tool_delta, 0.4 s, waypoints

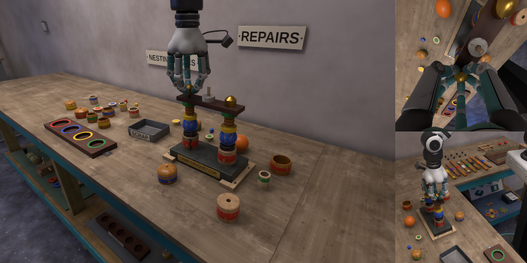R -24 162 586, 0 100 0, -90 0 -44, 21, tips 0 -19 146, 18 -6 146, 10 15 146, -11 15 146, -18 -6 146. Base. Camera 387, 0 45 89, 100 1 0

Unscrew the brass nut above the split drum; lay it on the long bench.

R500501497500500484485t500509496i486504492m493489493r508487492l513505493 B500500500
